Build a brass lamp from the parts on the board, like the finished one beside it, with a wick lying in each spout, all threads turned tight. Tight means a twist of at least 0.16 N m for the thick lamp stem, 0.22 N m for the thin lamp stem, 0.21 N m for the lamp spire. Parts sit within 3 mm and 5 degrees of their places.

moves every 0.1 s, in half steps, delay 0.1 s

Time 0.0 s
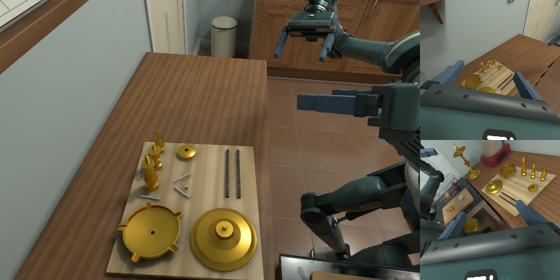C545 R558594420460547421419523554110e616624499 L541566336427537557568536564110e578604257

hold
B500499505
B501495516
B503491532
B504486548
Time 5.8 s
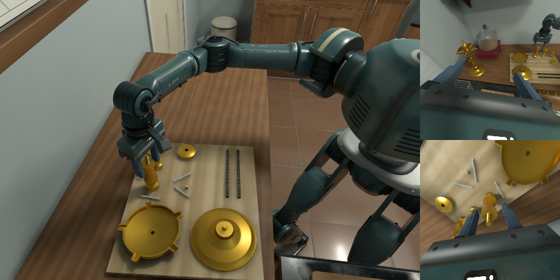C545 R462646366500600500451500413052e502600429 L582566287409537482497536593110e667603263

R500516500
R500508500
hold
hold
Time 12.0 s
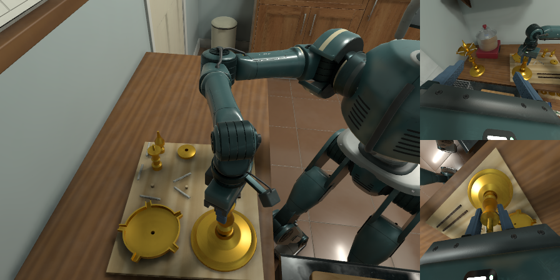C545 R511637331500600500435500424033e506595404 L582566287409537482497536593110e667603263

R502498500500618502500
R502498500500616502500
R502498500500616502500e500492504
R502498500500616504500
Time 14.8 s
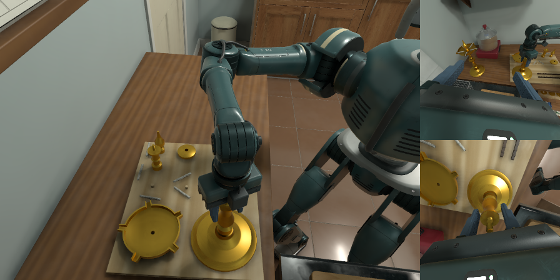C545 R511637330500600500582500557047e506591404 L582566287409537482497536593110e667603263

R500500500500382500500
R500500500500382500500
R500500502500382498500
R500500502500382498500
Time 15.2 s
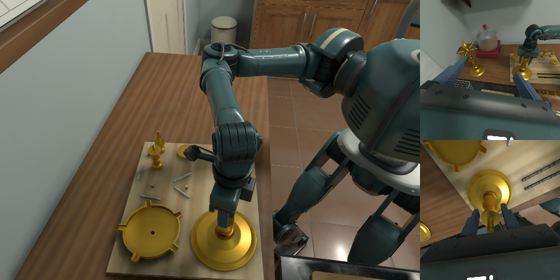C545 R511637330500600500509500600047e506593404 L582566287409537482497536593110e667603263

R500500500500382498500
R500500498500382498500
R500500498500382498500
R500500500500382500500e500498502
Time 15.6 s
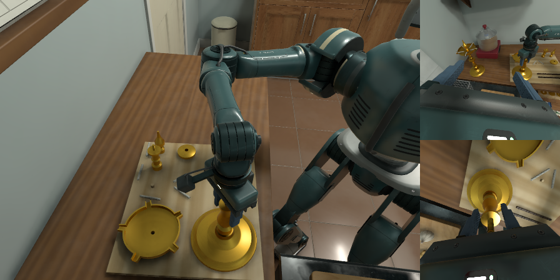C545 R511637330500600500429500571047e506594404 L582566287409537482497536593110e667603263

R500500500500382500500
R500500500500382498500
R500500500500382498500
R500500500500382498500
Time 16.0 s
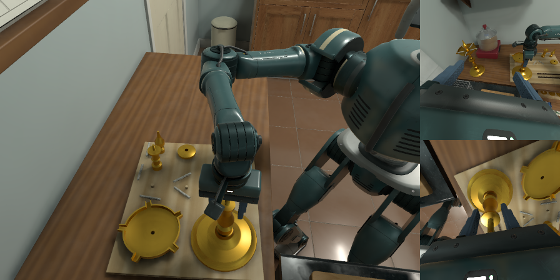C545 R511637330500600500400500492047e506594404 L582566287409537482497536593110e667603263

R500500500500382498500
R500500500500380498500
R500500500500380500500
R500500500500382500500
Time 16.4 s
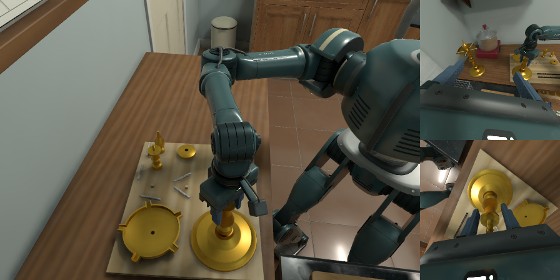C545 R511637330500600500443500418047e506595404 L582566287409537482497536593110e667603263

R500500500500382498500
R500500500500382498500
R500500500500382498500
R500500500500382500500
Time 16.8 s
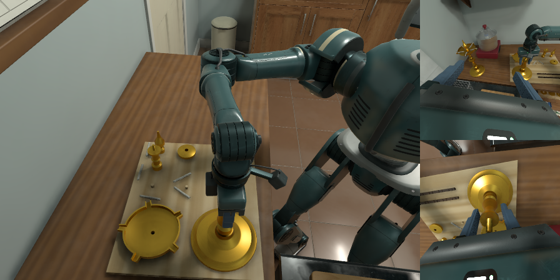C545 R511637330500600500526500403047e506596404 L582566287409537482497536593110e667603263

R500500500500382500500
R500500500502382498500
R500500500502390498500
R502500500500430500500
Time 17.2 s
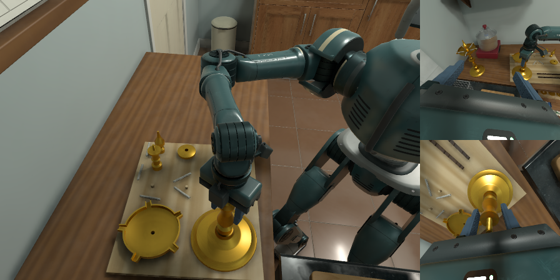C545 R511637330500600500589500455047e506597403 L582566287409537482497536593110e667603263

hold
R500500500500496500500
hold
hold
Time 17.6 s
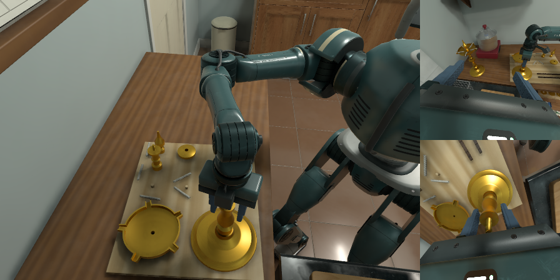C545 R511637330500600500594500466047e506597404 L582566287409537482497536593110e667603263

R500500500500500500460
R500500500500500500460
R500500500500500500460
R500500500500500500464
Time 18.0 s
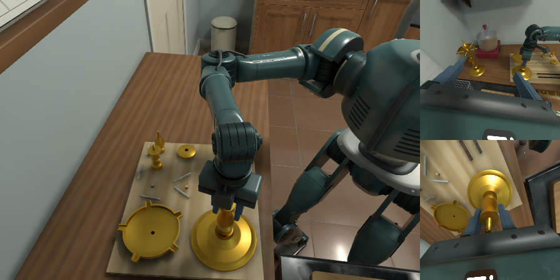C545 R511637330500600500594500466033e506597404 L582566287409537482497536593110e667603263

hold
hold
R502500500500508500500
R502500500500548500500
R502500500500592500500
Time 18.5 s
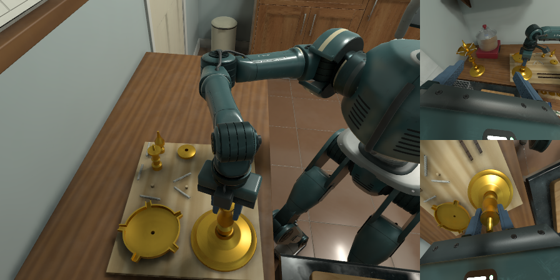C545 R511637330500600500592500461033e506597404 L582566287409537482497536593110e667603263

R502500500500614502500e500492504
R500500500500616502500
R500500500500618502500
R500500502500618502500
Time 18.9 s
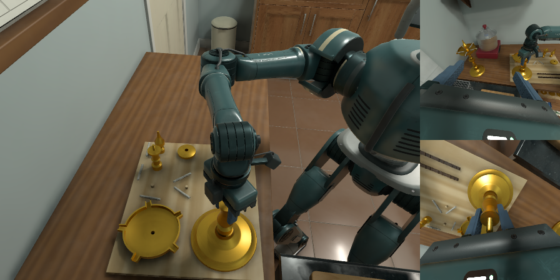C545 R511637330500600500535500406033e506596404 L582566287409537482497536593110e667603263

R500500502500618502500
R500500502500616502500
R500500502502618502500
R500500500500618502500
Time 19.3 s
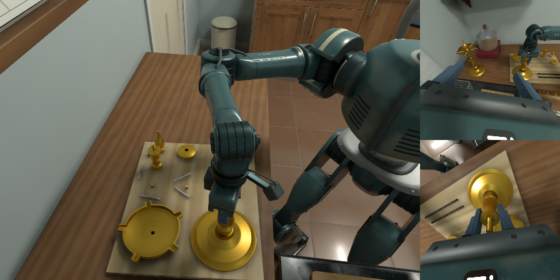C545 R511637331500600500451500413033e506595404 L582566287409537482497536593110e667603263

R500500500500616502500
R500500500500616502500e500492504
R500500500500618502500
R500500500500618502500
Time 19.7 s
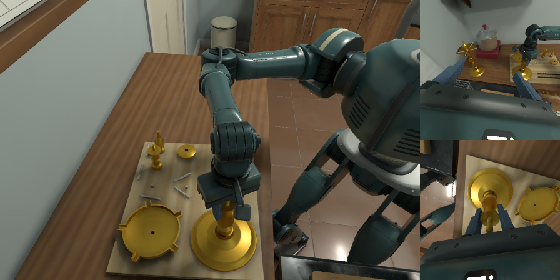C545 R511637331501600500402501480033e506594405 L582566287409537482497536593110e667603263

R500500500500616504500
R500500500500618504500
R500500500500618504500
R498500500502618502500
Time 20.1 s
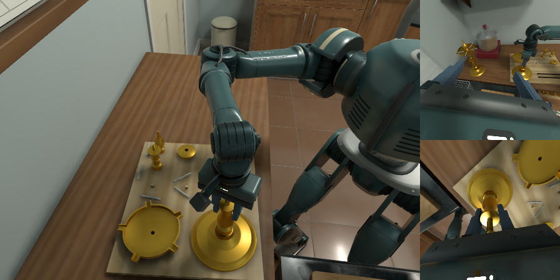C545 R511638331501600499421501562033e506594405 L582566287409537482497536593110e667603263

R498500500502616502500e502490498
R498500500502616502500
R498500500502618502500
R498500500502618502500
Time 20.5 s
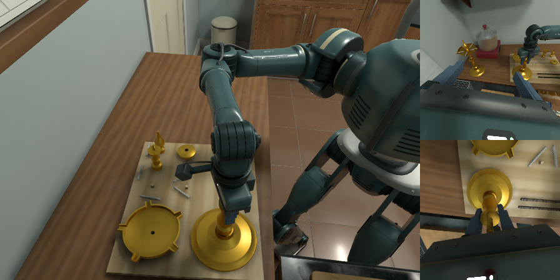C545 R511638330501600499495501600033e506593405 L582566287409537482497536593110e667603263

R498500500502618502500
R498500500502616502500
R498500500502616502500
R498500500500610502500
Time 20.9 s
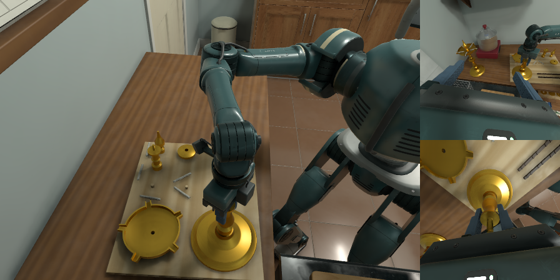C545 R511638330500600500572500569033e506592405 L582566287409537482497536593110e667603263

R498500500500570502500
R498500500500526500500
hold
hold
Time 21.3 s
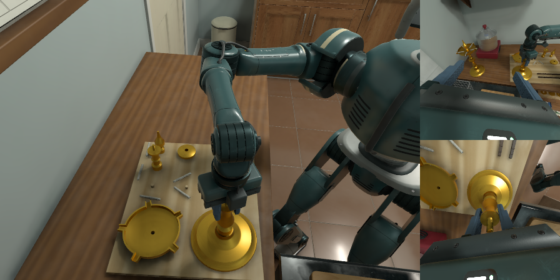C545 R511638330500600500594500533033e506591404 L582566287409537482497536593110e667603263

R498500500500500500514
hold
hold
hold
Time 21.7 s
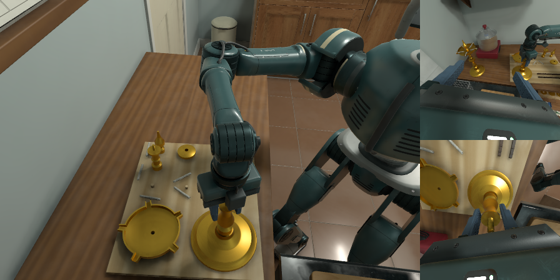C545 R511638330500600500594500533047e506591404 L582566287409537482497536593110e667603263

R502500500500472500500
R502500500500426500500
R500500500500394498500
R500500500500384498500e500498500
